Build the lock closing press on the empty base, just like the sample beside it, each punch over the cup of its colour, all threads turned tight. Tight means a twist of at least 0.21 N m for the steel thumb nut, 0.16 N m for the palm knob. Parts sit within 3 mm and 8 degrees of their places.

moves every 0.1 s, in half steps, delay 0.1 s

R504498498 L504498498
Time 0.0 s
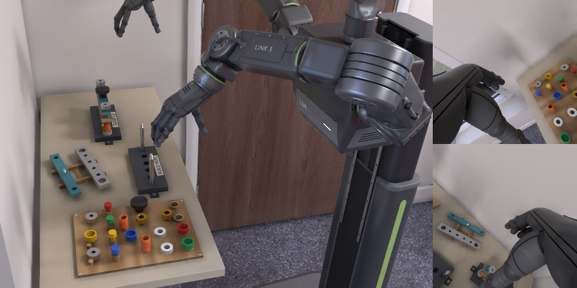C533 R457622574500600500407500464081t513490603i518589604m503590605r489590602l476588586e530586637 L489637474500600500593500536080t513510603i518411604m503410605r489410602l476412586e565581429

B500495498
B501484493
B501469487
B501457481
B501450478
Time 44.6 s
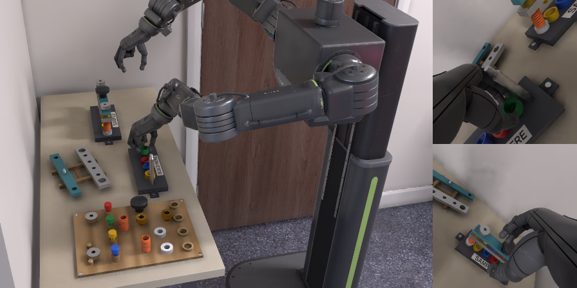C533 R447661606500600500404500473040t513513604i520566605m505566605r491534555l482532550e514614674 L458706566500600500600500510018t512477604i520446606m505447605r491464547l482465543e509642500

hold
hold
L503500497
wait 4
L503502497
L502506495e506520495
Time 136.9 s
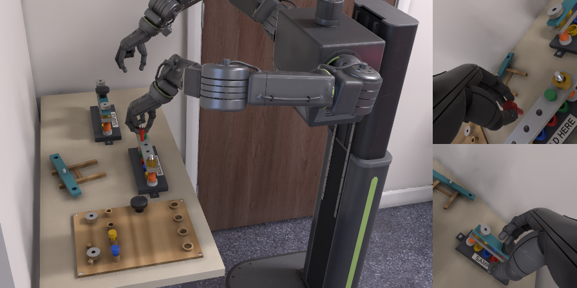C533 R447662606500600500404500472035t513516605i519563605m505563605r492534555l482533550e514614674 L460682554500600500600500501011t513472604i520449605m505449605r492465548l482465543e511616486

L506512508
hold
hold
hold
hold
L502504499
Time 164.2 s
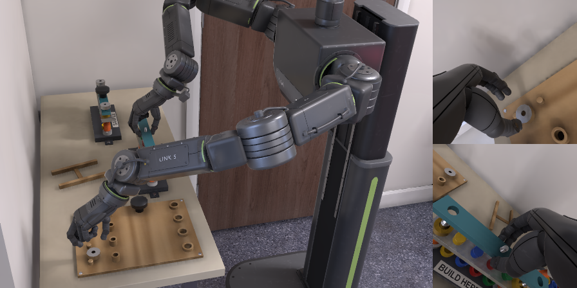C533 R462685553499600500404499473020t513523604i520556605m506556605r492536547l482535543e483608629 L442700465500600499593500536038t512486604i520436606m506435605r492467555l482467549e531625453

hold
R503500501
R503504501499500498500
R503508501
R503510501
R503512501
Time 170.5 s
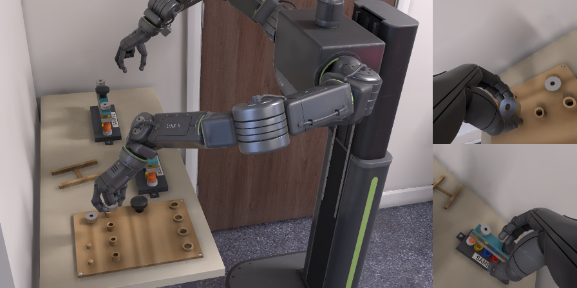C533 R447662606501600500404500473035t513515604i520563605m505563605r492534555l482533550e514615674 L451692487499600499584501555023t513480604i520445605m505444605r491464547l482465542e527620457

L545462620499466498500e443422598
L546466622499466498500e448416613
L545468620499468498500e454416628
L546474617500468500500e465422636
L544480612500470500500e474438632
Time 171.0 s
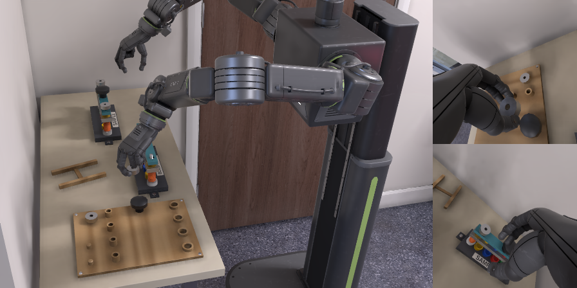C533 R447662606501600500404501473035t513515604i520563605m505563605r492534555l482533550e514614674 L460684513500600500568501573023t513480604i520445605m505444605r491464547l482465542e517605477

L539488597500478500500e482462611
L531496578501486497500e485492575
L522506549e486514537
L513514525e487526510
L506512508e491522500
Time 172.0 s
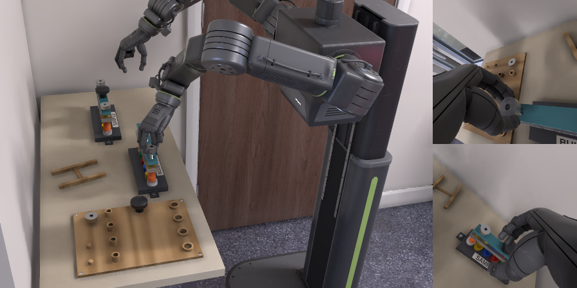C533 R447662606500600500404500473035t513515604i520563605m505563605r492534555l482533550e514614674 L468684534500600500556500583023t513480604i520445605m505444605r491464547l482465542e512600497

hold
L503498497
L503500497
hold
hold
L501498497t501485496m501505499
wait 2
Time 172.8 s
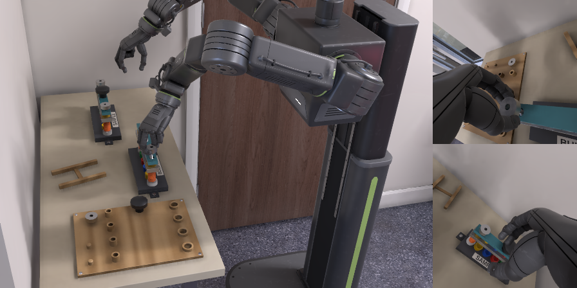C533 R447662606500600500404500473035t513515604i520563605m505563605r492534555l482533550e514614674 L468684533500600500556500583023t512480604i520445605m505444605r491464547l482465542e512600497

L504500498
L502504499
L502508499499500503500
L502510499
L504512498
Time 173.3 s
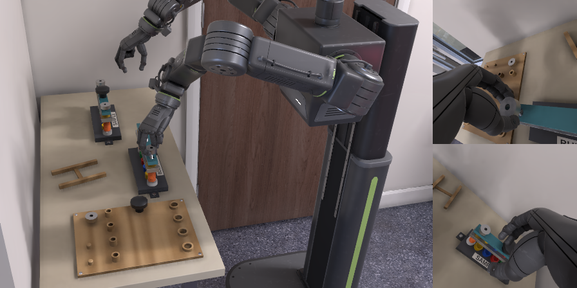C533 R447662606500600500404500473035t513515604i520563605m505563605r492534555l482533550e514614674 L468685533500600500556500583023t512480604i520445605m506444605r491464547l482465542e512600497

L504512498
L504510498
hold
hold
hold
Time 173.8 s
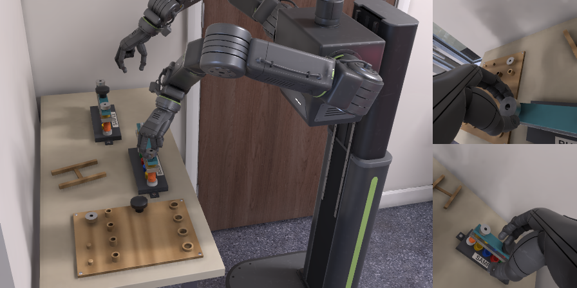C533 R447662606500600500404500473035t513515604i520563605m505563605r492534555l482533550e514614674 L468687533499600499556501583023t512480604i520445605m506444605r491464547l482465542e512602497

L504500498502522499500t503476492i498514495m499509496l500500501
L504498498502548499500t505467487i497519493m499514494
L504498498500584500500t505466486m499514494
L504498498500610500500t504466485i497520492m499515494e525508405
L502500499500628500500e534522384
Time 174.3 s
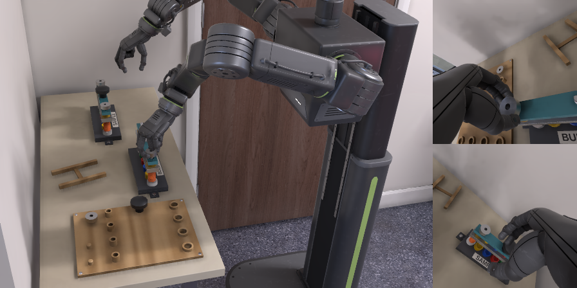C533 R447662606501600500404500473035t513515604i520563605m505563605r492534555l482533550e514614674 L468687533500600500579500561021t513479604i520445605m505445605r491464547l481465543e513600493

L502500499500634500500i497521492
L502498499501636502500
L504498498501632502500e541510420
L504498498503612501500e531512442
L504500498502592499500e519502469
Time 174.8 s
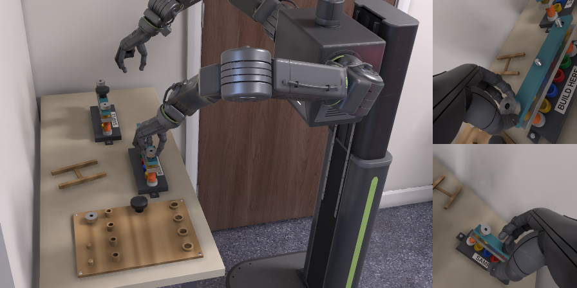C533 R447662606500600500404500473035t513515604i520563605m505563605r492534555l482533550e514614674 L468687534500600499595500470020t512478604i523446605m504445605r491464547l481465543e521603472

L504500498502574499500
L502498499501568502500e500482511
L500498500501566502500i494521491m501516493l500500499e503530481
L500498500501570502500e507594451
L502498499502574499500e510630443
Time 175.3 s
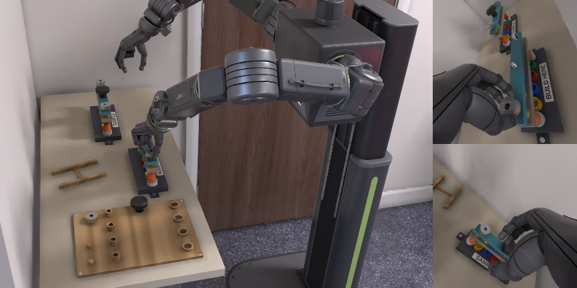C533 R447662606500600500404500473035t513515604i520563605m505563605r492534555l482533550e514614674 L468687534500600499565499424019t511478604i525448605m505445605r491464547l481465543e523602468

L504498498502576499500t505478493i493512495m499509496
L504498498503574501500t502496500i497500500m499502500
L504498498503550501500t501501500i499498500m499500500l500500501
L503500497501492502500t500501500i501499500m500499500
L497500499500444500500t500501500i501498500m500498500
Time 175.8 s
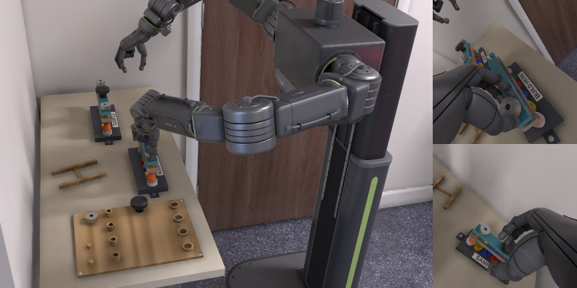C533 R447662606500600500404500473035t513515604i520563605m505563605r492534555l482533550e514614674 L468687534500600501524501403024t511481605i525446605m505444606r491464547l481465543e523624462

L489498505501432502500t500501500i501498500m500497500
L476496504501446502500t501504500i500493500m500494500r500500501l501501502
R502498499 L460498494501460502500t501502500i497494500m500497500r501503503e484468527
L465500476500464500500t501499500i496496500r500502505l501502504
L500500452500464500500t501496500i496499500r500501503l500500503
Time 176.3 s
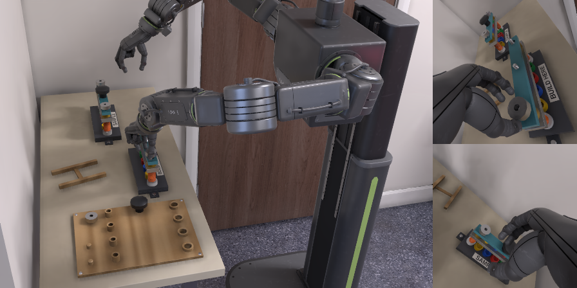C533 R447662606500600500404500473035t513515604i520563605m505563605r492534555l482533550e514614674 L463687533500600500560500420034t512486605i524439605m505438606r492466549l482466545e523615463

L540498452500464500500r500500502l500500503e533466470
L561498486500466500500r500500502e526478475
L563498529500466500500i499501500e505498496
L557500560500466500500r500500502l500500501
L543500571500466500500i501510500r500500502
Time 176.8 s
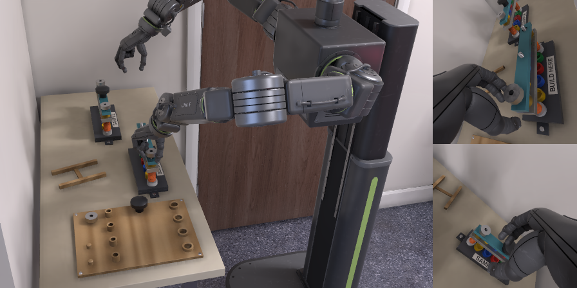C533 R447662606501600500404501473035t513515604i520563605m505563605r492534555l482533550e514614674 L469687530500600500578500438036t512483605i519429606m505438606r492467553l482466548e527609460

L502500567500466500500i500512499
L462498541500464500500i500504499m501510498l501501501
L446500496500464500500i500499500m501504499
L453502453502464499500m500501500
L466500425501464502500m500499500e517502475
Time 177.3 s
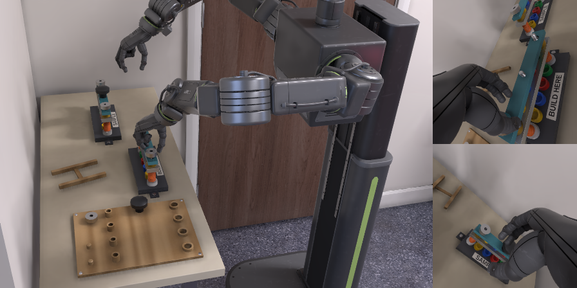C533 R447662606500600500404500473035t513515604i520563605m505563605r492534555l482533550e514614674 L466687539500600500592500460030t513483605i520440605m506440605r492467555l482467550e520614467

L488500420501464502500e522500470
L528500435498464501500t491492499
L555502471500466500500t492489499
L556498521500466500500t498497499
L535496559498466501500
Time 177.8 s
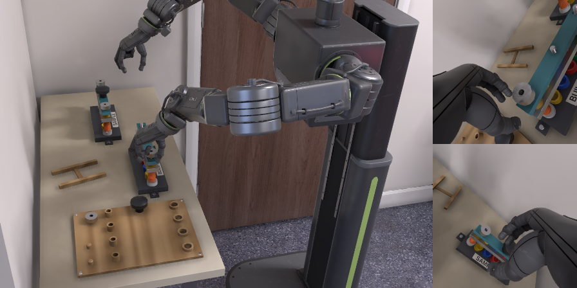C533 R447662606501600500404501473035t513515604i520563605m505563605r492534555l482533550e514614674 L468687527500600501599500486030t511481604i520439605m505439605r492467555l482467550e525614461

L514498581498466501500t502501500e444500580
L497500580499466498500i501506499e443498589
L465500553502466499500i500509499e455500580
L446498511500466500500m501508499e474504549
L459498463500466500500i500501500e495502509
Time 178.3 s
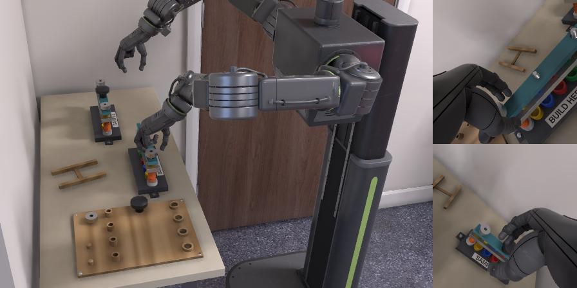C533 R447662606500600500404500473035t513515604i520563605m505563605r492534555l482533550e514614674 L467687540500600500599500512031t513482604i520440605m505438605r492467555l482467550e516615475

L491500432500466500500i500499500m500501500e510496483
L518500417500464500500m500499500e520470471
L536500429498464501500t495499500e518450486
L558500463498464501500t491493500e506438517
L561500508500466500500t492490499e489442553
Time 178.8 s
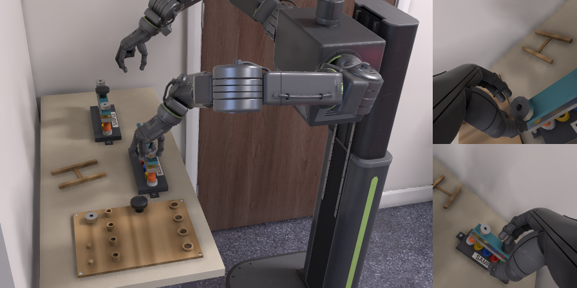C533 R447661606500600500404500473035t513515604i520563605m505563605r492534555l482533550e514614674 L467687528499600500593500537035t515487605i520439605m506439605r492467555l482467550e517611474

L534500546500468500500t498497500e473462582
L496498565500472500500e468488589
L471500572e469506586
L458498563t501501500i501506500e477504572
L446500526i501509500e487508539
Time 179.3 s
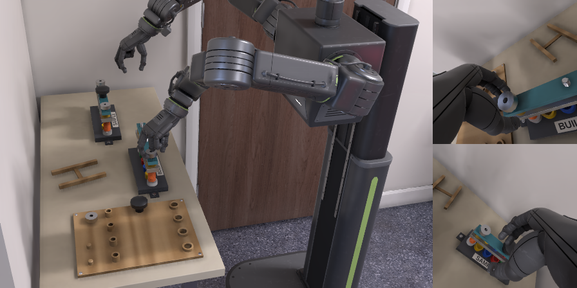C533 R447662606501600500404501473035t513515604i520563605m505563605r492534555l482533550e514614674 L469687536499600500583501555036t512482605i520435606m505432606r492467555l482467550e513604487

L451498483i500503500m500509499e497506503
L482498449i500500499m500503500
L518500433i500499500
L540500427500500500500m500499500
L550500440
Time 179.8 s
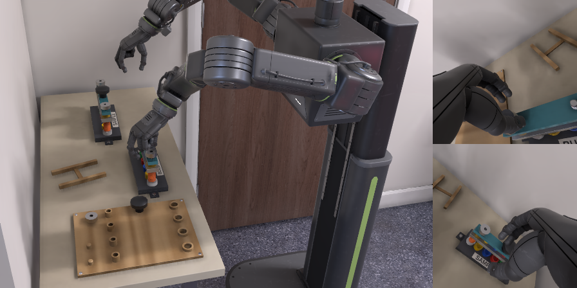C533 R447662606501600500404500473035t513515604i520563605m505563605r492534555l482533550e514614674 L464687533499600501584500555034t522487605i520439605m505440605r492467555l482467550e513604488

L563500474t491492500e514482478
L558500516t492488499e500478520
L525500550t498496499e485488550
L487498565t499500500e479502560
L466498570t501501500
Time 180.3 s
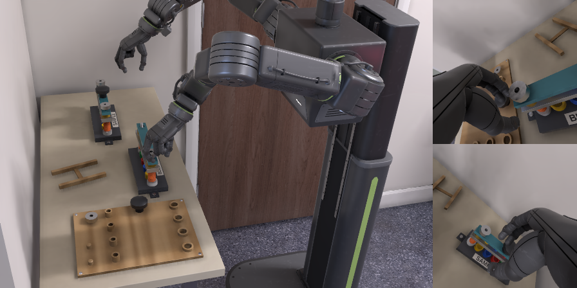C533 R447661606500600500404500473035t513515604i520563605m505563605r492534555l482533550e514614674 L473688531499600500583501555031t511481604i519437606m505439605r492467555l482467550e515600485

L454500560t501501500i501507499
L445500525i500509499m501505499
L451500483i500503499m501509498
L482498449i501500500m500503499
L516498434i500499500
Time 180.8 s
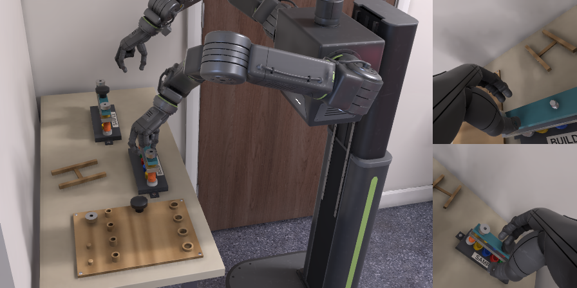C533 R447662607500600500404500473035t513515604i520563605m505563605r492534555l482533550e514614674 L462688538500600499583500555030t512482604i520440605m506439605r492467555l482467550e512604493

L538498428m500499500
L550500440
L563500474t491493500e515482476
L564500506t491488499e504482505
L546498519t498496499
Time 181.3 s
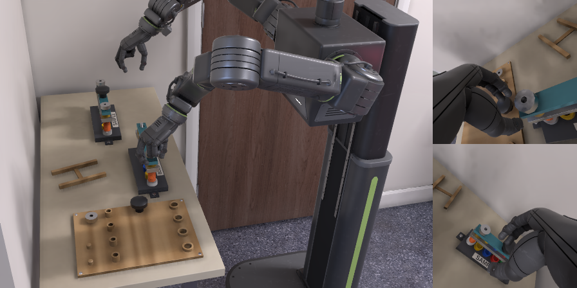C533 R447661606500600500404500473035t513515604i520563605m505563605r492534555l482533550e514614674 L471688527499600500584500555032t514484605i520439605m506439605r492467555l482467550e516602482

Lt500499500
hold
Lt501501500
L503500497t500501500
L496500506
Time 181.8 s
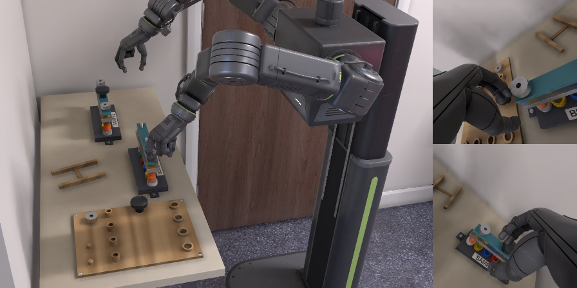C533 R447662606501600500404500473035t513515604i520563605m505563605r492534555l482533550e514614674 L475688530500600500584500555030t513482604i520439605m506439605r492467555l482467550e516600484

L482500528
L467500550
L459498565
L453498562e479518556
L444500527i501509500m500504500e486518533
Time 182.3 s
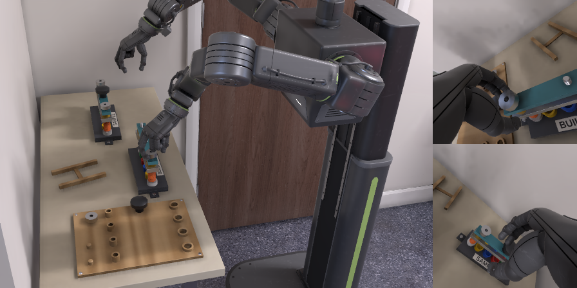C533 R447661605500600500404501473035t513515604i520563605m505563605r492534555l482533550e514614674 L469688536500600500583500556037t512482604i520434606m505432606r492467555l482467550e513602489

L450500485m500508499e497510499
L482498449i500501500
L515498432i500499500m500501500
L540498427
L550500440m500499500
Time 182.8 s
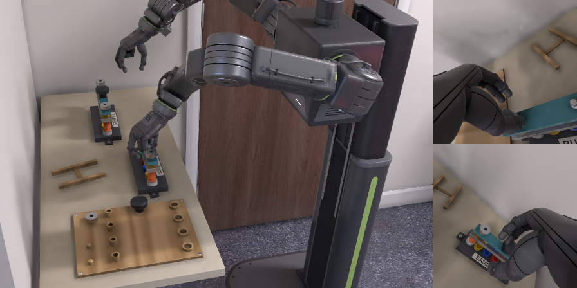C533 R447662606500600500404500473035t513515604i520563605m505563605r492534555l482533550e514614674 L464688533500600500584500555035t522487605i520439605m505440605r492467555l482467550e513603489

L563500474t491492500e515486474
L558500516t492488499e500488511
L524500548t498496500
L487500565t499499500
L466500570t501501500
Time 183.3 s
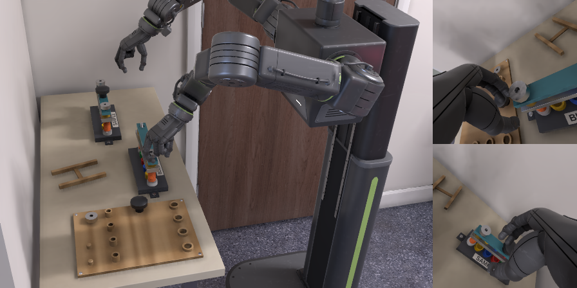C533 R447661606500600500404500473035t513515604i520563605m505563605r492534555l482533550e514614674 L473688531499600500583501555031t511481605i519437606m505439605r492467555l482467550e515601485

L455498562t501501500i501507499
L445498525i500509499e487516530
L449498484m501509499
L481498447i501500500
L516500434i500499500m500501500
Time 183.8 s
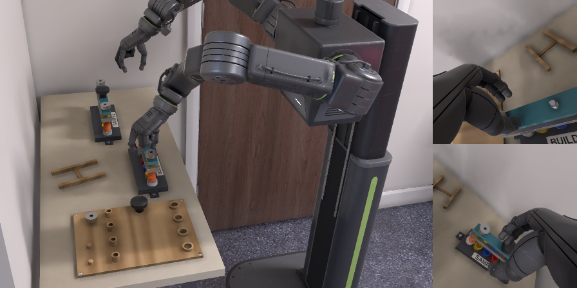C533 R447662607500600500404500473035t513515604i520563605m505563605r492534555l482533550e514614674 L462688538500600499584500555030t512482605i520440605m505439605r492467555l482467550e512604493

L540500427
L550500440m500499500
L563500474t488492499e515484474
L557500514t491488498e500488511
L524500548t498497499e486498541
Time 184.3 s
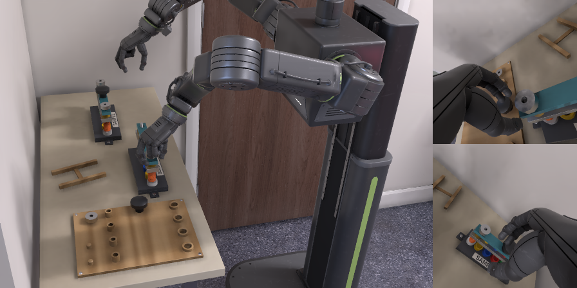C533 R447661606500600500404500473035t513515604i520563605m505563605r492534555l482533550e514614674 L471688527499600500584500555031t513483604i520439605m505439605r492467555l482467550e516602482

L487498565t501500500e478510554
L466498570e475518562
L455498562
L445500525i501509499
L451500483i500503500m501509499
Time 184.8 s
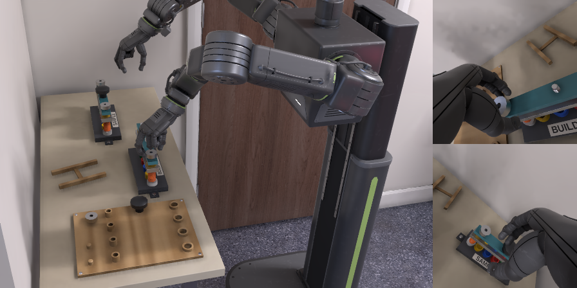C533 R447662606501600500404501473035t513515604i520563605m505563605r492534555l482533550e514614674 L467688539500600500583500555033t512482604i520438605m505434606r492467555l482467550e512603492

L481498447m500503499
L516500434i500499500e517490451
L538500428m500499500e525480443
L550500440t494498500
L563498474t488492500
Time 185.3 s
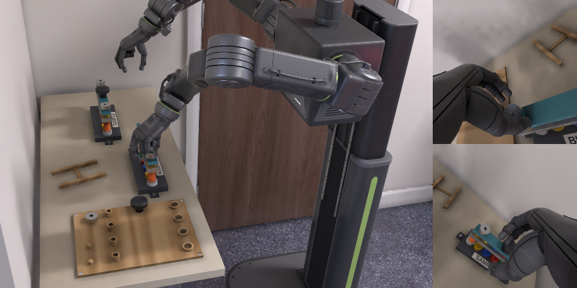C533 R447662607501600500404500473035t513515604i520563605m505563605r492534555l482533550e514614674 L466688530500600500584500555040t522492605i520439605m505439605r492467555l482467550e514603487

L559500513t491488499
L524500548t498497499
L487500565t501500500
L466498570e476516563
L455498562i501506500e480514557
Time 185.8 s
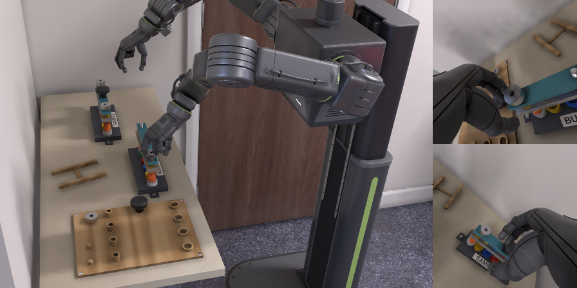C533 R447661606500600500404500473035t513515604i520563605m505563605r492534555l482533550e514614674 L471688534500600500583501556035t511482604i519431606m505438605r492467555l482467550e514602487

L444498527i500509499
L448498486i500504500m501509499
L479498448i500501500
L515500432i500499500m500501500
L540500427i500499500e524482441
